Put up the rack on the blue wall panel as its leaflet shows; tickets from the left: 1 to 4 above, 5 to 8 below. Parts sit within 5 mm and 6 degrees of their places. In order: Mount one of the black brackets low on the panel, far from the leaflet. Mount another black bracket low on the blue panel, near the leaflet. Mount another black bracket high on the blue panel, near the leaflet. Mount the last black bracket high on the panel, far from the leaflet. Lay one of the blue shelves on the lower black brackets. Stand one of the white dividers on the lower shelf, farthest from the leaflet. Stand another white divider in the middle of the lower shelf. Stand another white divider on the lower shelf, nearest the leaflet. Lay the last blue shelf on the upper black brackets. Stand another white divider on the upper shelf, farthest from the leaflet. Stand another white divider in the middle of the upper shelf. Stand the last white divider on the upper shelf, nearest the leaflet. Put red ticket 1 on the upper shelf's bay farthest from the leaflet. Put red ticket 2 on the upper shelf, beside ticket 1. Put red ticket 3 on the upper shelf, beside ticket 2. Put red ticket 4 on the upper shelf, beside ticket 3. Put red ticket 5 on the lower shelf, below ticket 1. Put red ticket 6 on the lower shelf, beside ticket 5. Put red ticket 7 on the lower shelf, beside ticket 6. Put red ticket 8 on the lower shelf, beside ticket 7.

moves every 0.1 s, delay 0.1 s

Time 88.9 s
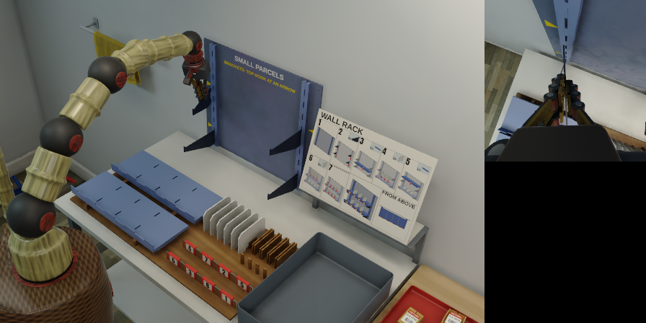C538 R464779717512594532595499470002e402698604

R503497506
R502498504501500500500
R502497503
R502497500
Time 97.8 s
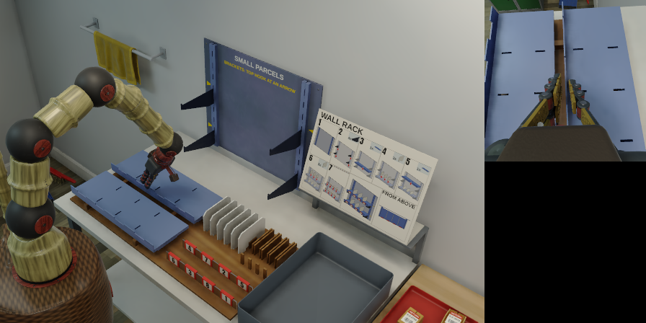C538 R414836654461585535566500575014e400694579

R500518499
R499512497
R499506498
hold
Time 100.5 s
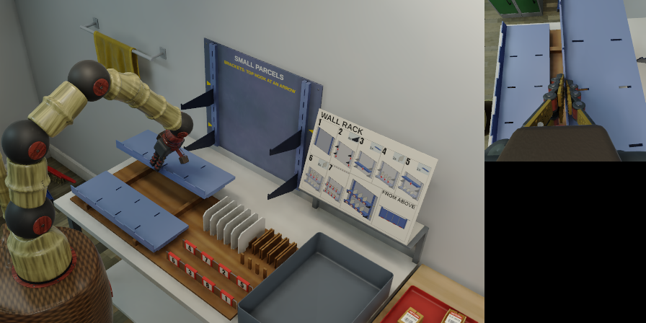C538 R427815655461585535566499575003e400686573

R552496502504501497500
R551496501504501496500
R552496500503501496500
R552496502503502496500
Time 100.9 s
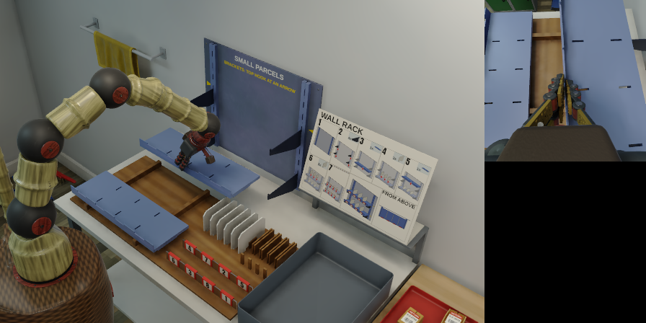C538 R449815656462585538566497575003e411693575

R550496506
R547497510503501497500
R541498519
R534499525
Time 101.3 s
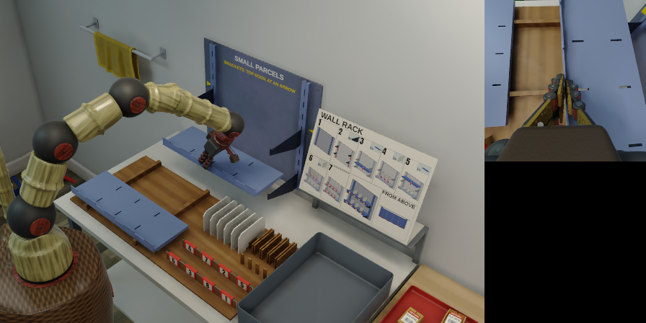C538 R470815659464585539567494574004e423701577

R525500525
R518503521
R512506514
R507508507
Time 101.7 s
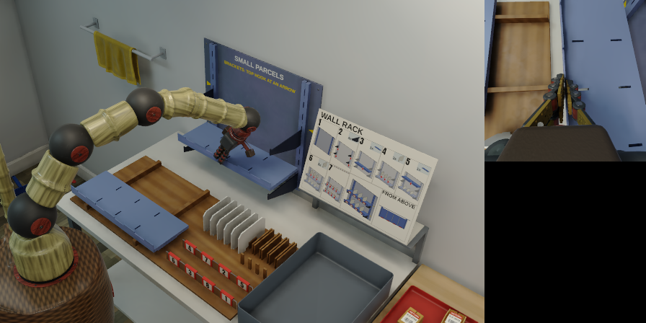C538 R483817669465585539567494574004e430712583

R503505502
hold
hold
R499495498502500498500
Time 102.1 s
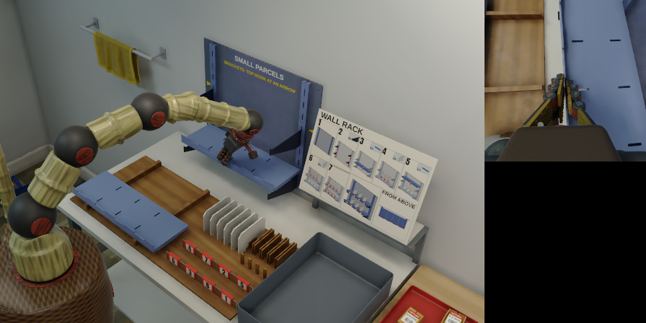C538 R485820671465585540567493573004e432716585

hold
hold
R500500500503500499500
R501503501503500498500
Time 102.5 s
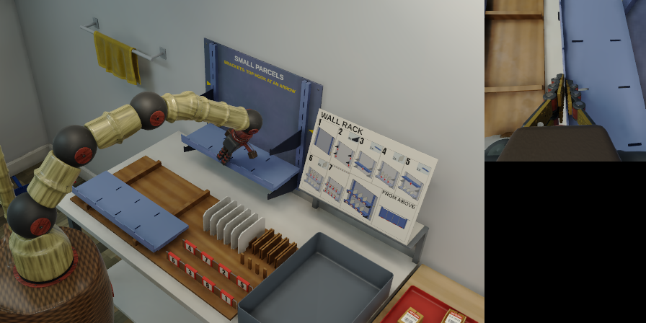C538 R484820671466585540567492573004e432716585

R501505500
R500504499
R499504498
R499504498
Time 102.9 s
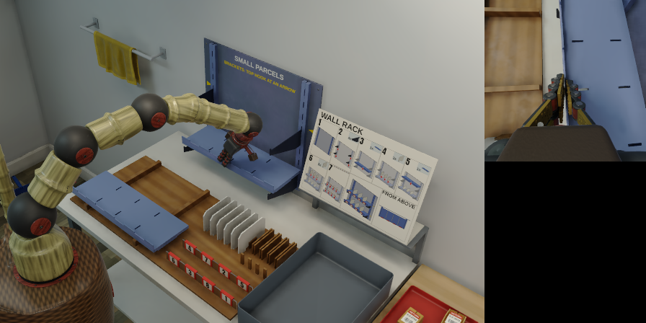C538 R485823672467585541567491573004e432717585

R500505499502500498500
R500504499
R500501498
hold
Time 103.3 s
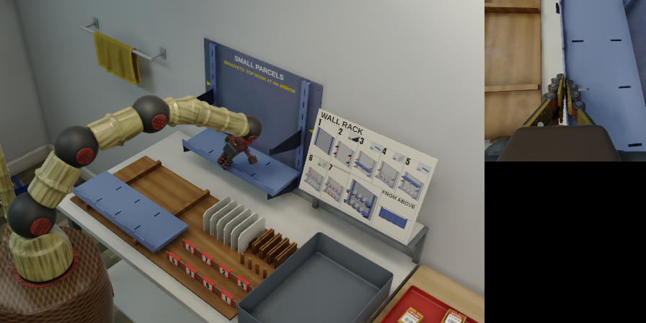C538 R485826672467585542567490573004e433719586

hold
hold
R499501499500500500510
R499501499500500500508
hold
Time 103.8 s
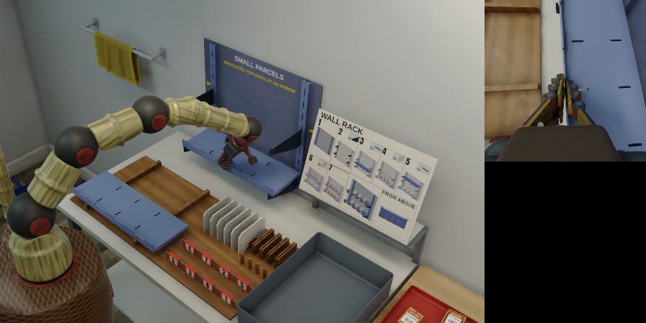C538 R485826672467585542567490573004e433719586

hold
hold
hold
hold
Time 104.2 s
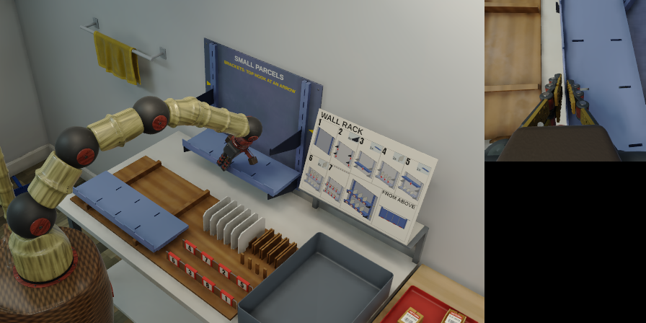C538 R485826672467585542567490573013e433720586

hold
hold
hold
R499487498
R499475497500501500500
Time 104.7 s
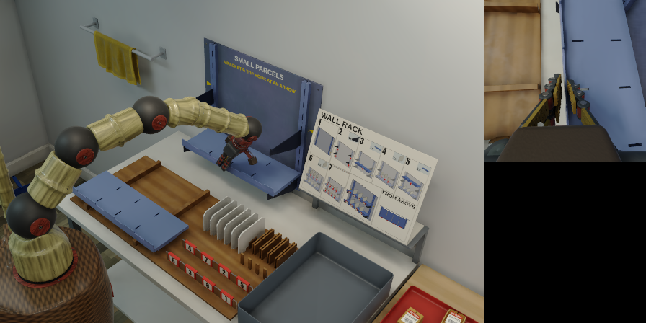C538 R485826672467585542567490573013e433720586

R501466492499504500500
R502469484498508501500
R506480475497513501500
R507492468497516501500
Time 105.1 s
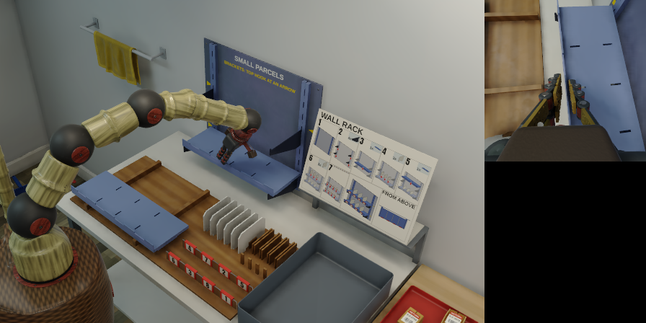C538 R486816669470585543572491569014e430711582

R508499465496518501500
R509499464496519501500
R508499464496518502500
R508499464495518502500
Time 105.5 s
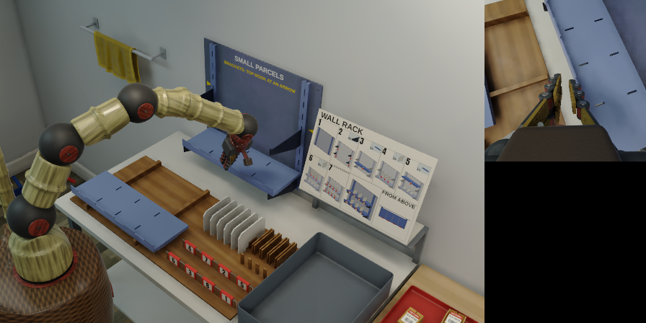C538 R489814656480587545587495549014e427702573

R508499465495518501500
R509498465495519501500
R508499465496519501500
R508499464496518501500
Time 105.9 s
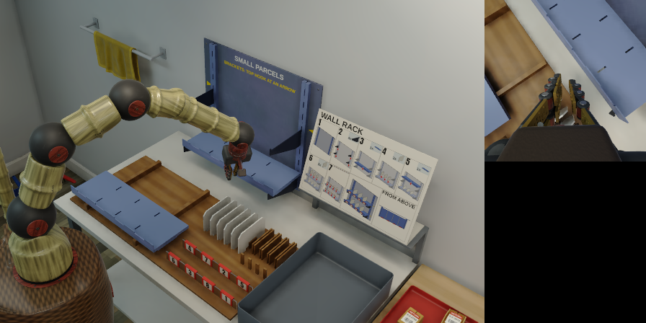C538 R493815641490589544597499524014e424695566

R508499464495518501500
R509499464495519501500
R508499465495519501500
R508499465495518501500
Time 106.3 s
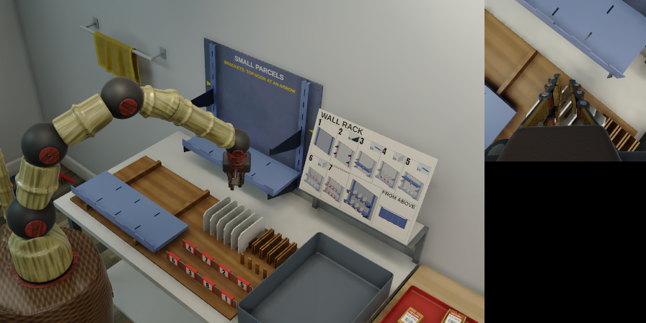C538 R497815626500591541600501497014e421690560

R509499465495518501500
R509499464496518501500
R508499464496519501500
R508499464495519501500
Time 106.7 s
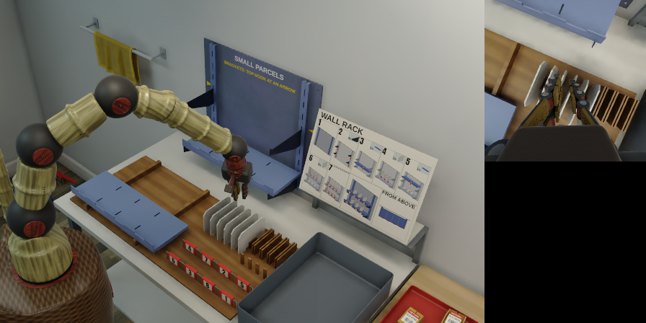C538 R501815612509594534595502470014e418686555

R508499464495519501500
R508500465495518501500
R507506468496516501500
R507513473496514500500
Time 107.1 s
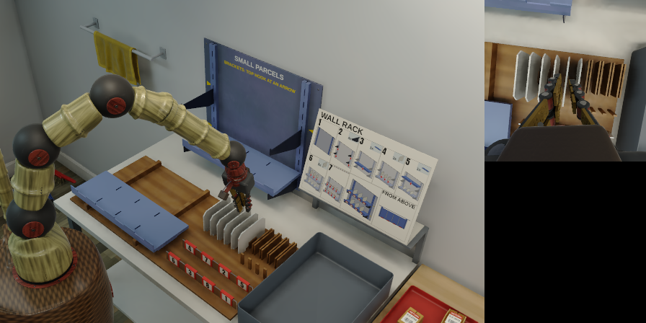C538 R504816597515596525584501445014e417684550

R503519483497509500500
R501518492499504500500
R499510497
R500502499
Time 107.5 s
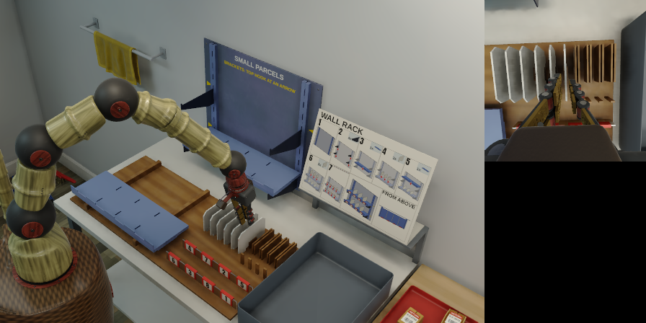C538 R506823590518596520575500434014e420686550

hold
hold
hold
R499507499
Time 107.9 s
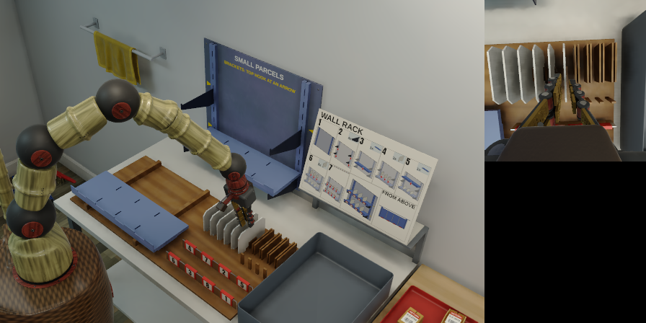C538 R507824590518596520575500434014e421687550

R499515499
R498519499
R499516499
R499511498
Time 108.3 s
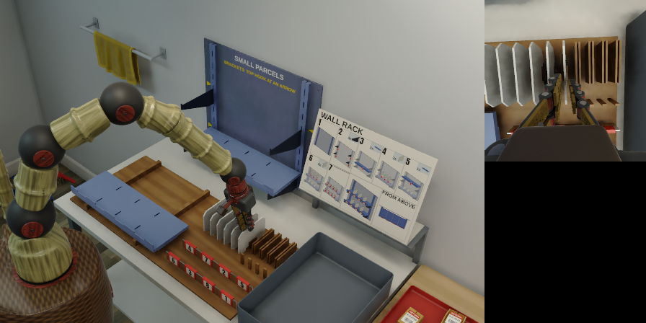C538 R507829590518596520575500434014e423690551

R499506498
R499502499
hold
hold
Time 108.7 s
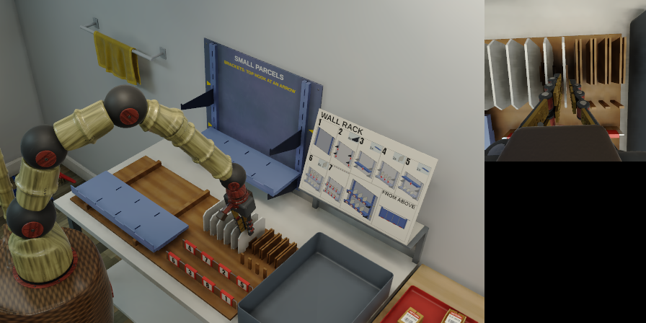C538 R506833590518596520575500434014e425692551

hold
R499498499500500500486
hold
hold
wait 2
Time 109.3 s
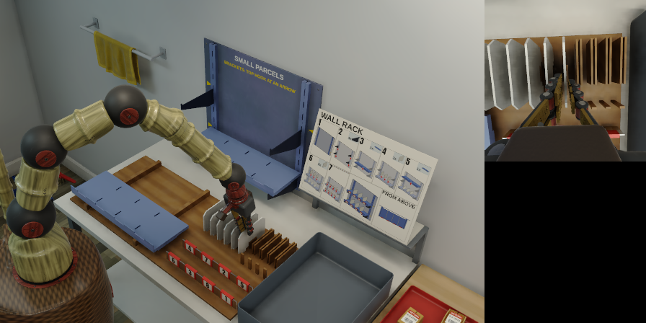C538 R506833590518596520575499434008e425692551

hold
hold
hold
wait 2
R500486499
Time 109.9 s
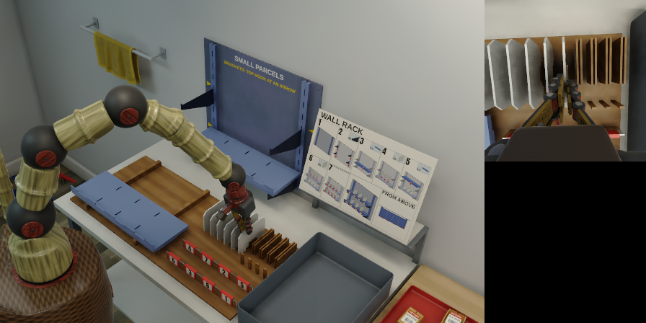C538 R506833590518596520575500434003e425692551

R500472499
R500458499
R499451499
R499447500
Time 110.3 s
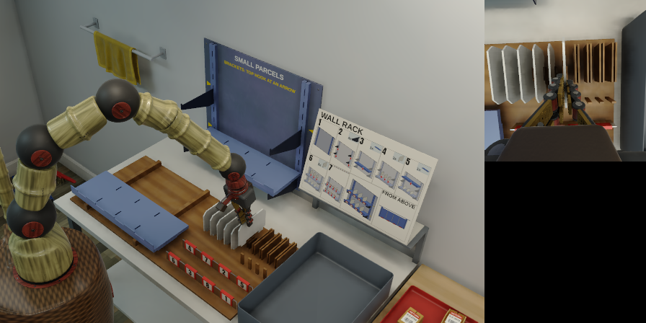C538 R506821589518596520575499434003e420686550

R497449503
R487462515
R477475529
R469487540
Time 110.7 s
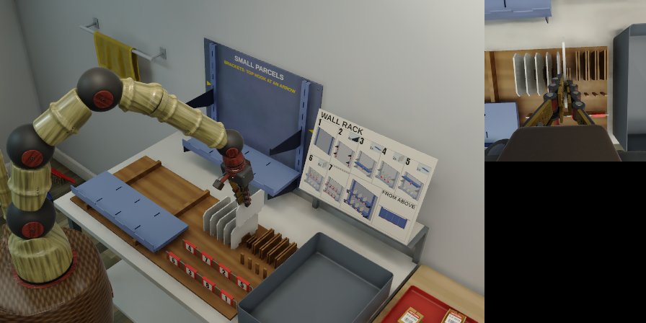C538 R503804594518596520575499434003e411677548

R466492544
R464496544
R465495544
R465495543
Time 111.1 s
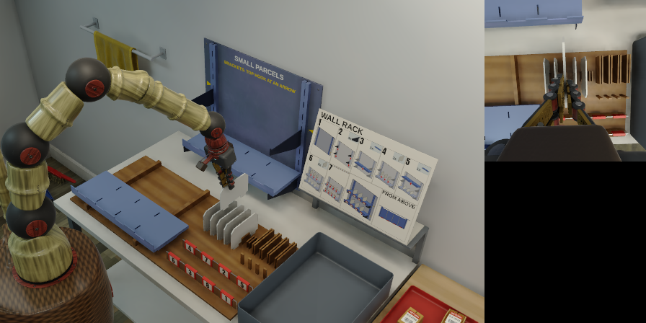C538 R489801612518596519575499434003e403674554

R465495542
R465495543
R466495543
R466495543
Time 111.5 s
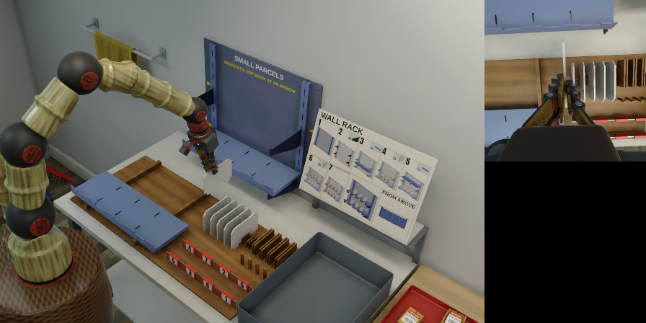C538 R474800631518596519575499434003e397673560

R465495543
R465495543501500500500
R465496543
R466495543
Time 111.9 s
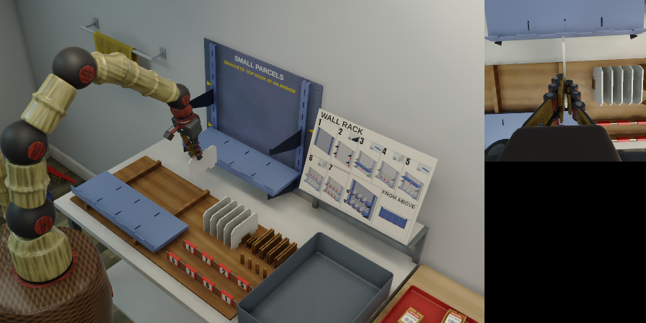C538 R460798650519596519575499434003e392674568

R470495544
R484496547
R502496549
R520498547
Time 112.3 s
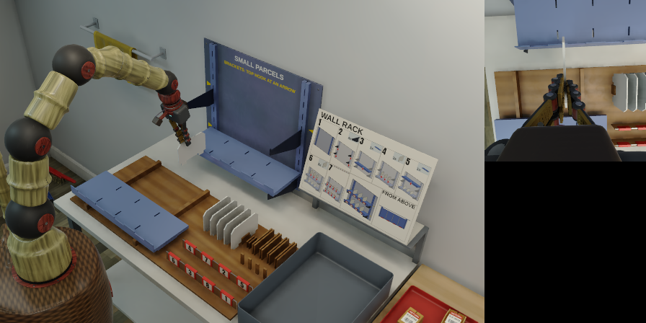C538 R450797670519596519575499434003e389677578

R532498543502499500500
R537497540
R536497539502500499500
R533500536
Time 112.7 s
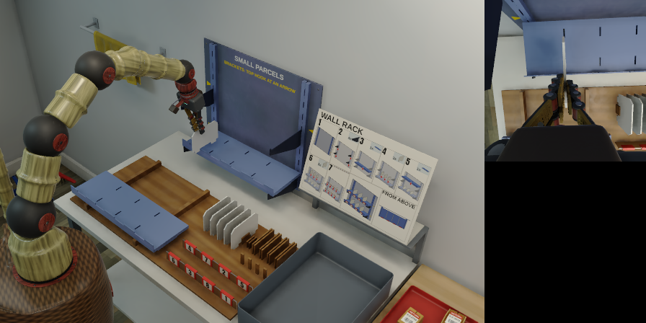C538 R464797689517597520575500434003e397688591

R528504531
R518510519
R509513507
R502509499
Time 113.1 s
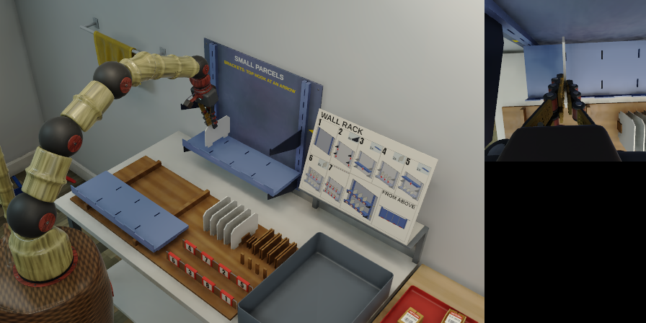C538 R474801701518596520575500434003e405701602

hold
hold
hold
hold
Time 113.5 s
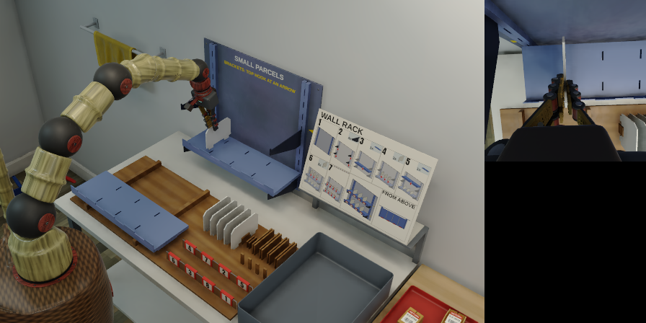C538 R474802701518596521575500434003e406702602

hold
hold
R499498497
hold
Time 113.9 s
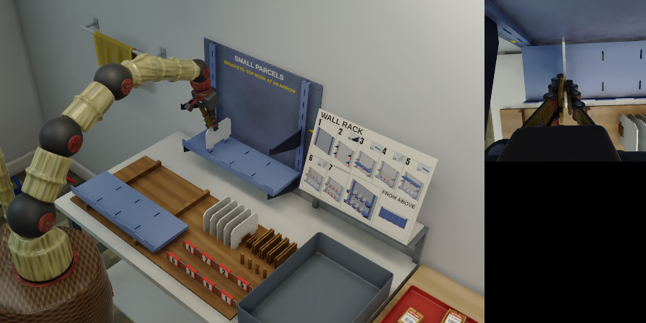C538 R474803701518596520575500434003e406703602

hold
hold
R500500498
R500503498
R499506498
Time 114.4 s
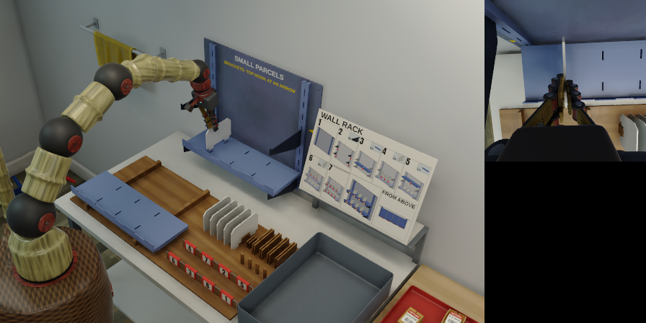C538 R474803700518596520575500434003e406703602

R499507499
R499507499
R499507498
R499507498
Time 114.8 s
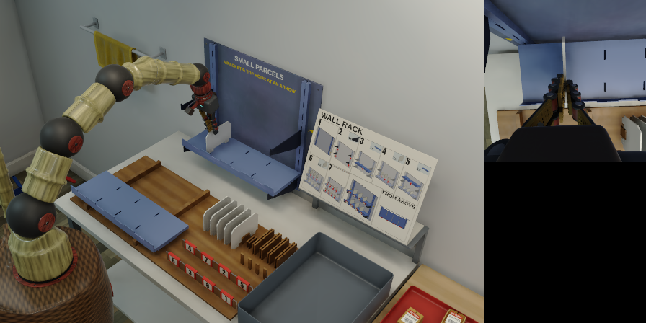C538 R474807701518596520575500434003e406704603

R499506498
hold
R499500498
hold
hold
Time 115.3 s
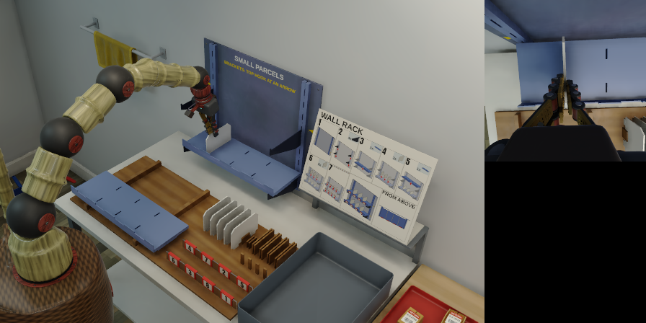C538 R474810700518596520575500434003e407705604

R500500498500500500510
R500500498500500500508
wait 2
R499497499
hold
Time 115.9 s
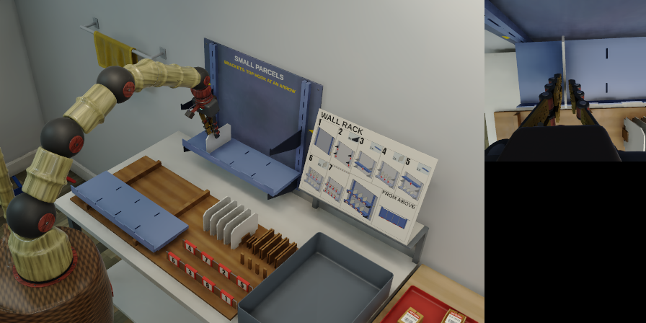C538 R474810700518596520575500434014e407706604

hold
hold
hold
R497487496
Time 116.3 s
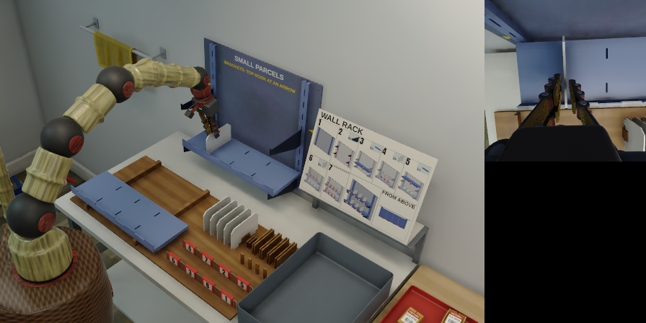C538 R474810700518596520575500434014e407705604

R493476491
R485469482
R477473473
R470484465
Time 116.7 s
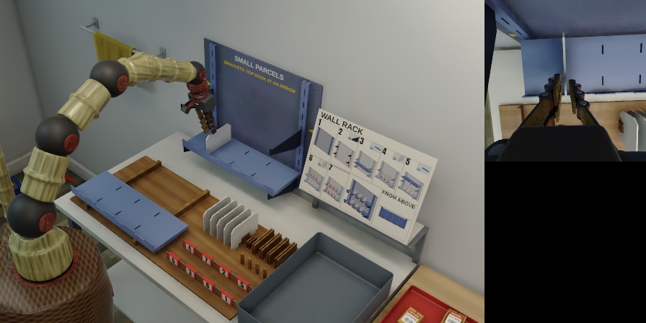C538 R470802696519596521575500434014e404699600

R467496458
R474504452
R486504449
R503506448
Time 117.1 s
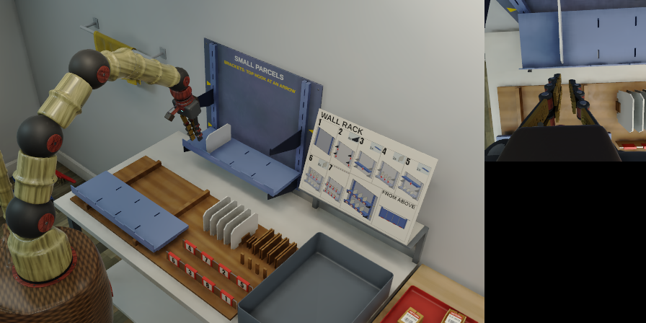C538 R458800678519596521575500434014e395685587

R517507449
R525507450
R526508451
R526507451
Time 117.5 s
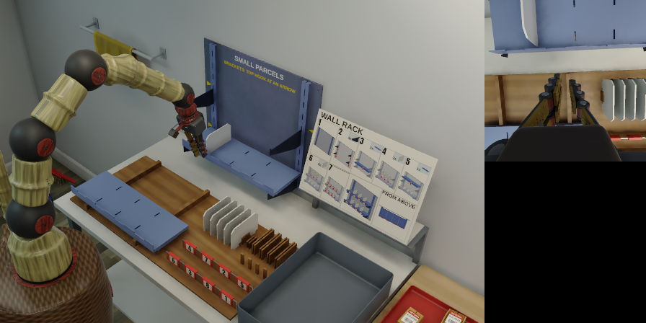C538 R466804657518596521575500434014e396680576

R525507451
R526506451499501500500
R526507451
R527507451
